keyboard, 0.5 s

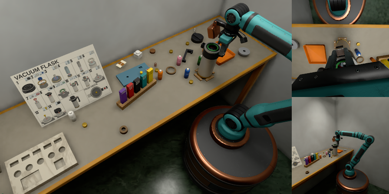R 422 791 896, 0 100 0, -67 0 -74, 24. Camera 1017, 0 80 60, 100 -1 0

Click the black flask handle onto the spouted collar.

> a1 r8 w2 z15
